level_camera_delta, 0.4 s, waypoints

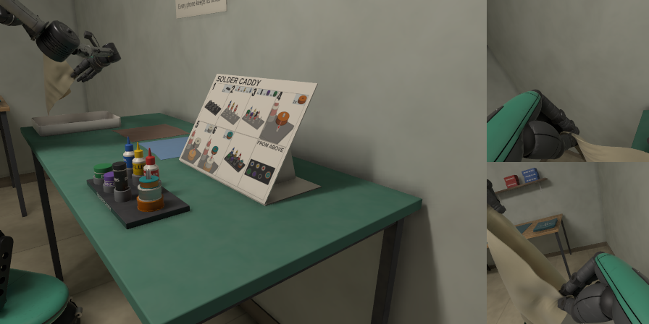R -720 97 1518, -79 59 -16, -31 -14 94, 0, tips 15 42 124, 22 49 125, 6 48 126, -13 47 121, -27 49 110. L -829 -42 1521, 25 82 51, -9 54 -84, 0, tips 15 -42 125, 22 -52 126, 4 -44 124, -12 -47 122, -27 -49 110. Base. Camera 334, 0 30 95, 100 0 0

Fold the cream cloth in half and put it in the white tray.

R524487516515495483500t505535480i497480490m498488493r500500500l500500500 L501508492499484502500t505464480i496524488m501507496r500499500l500500500 B500500500
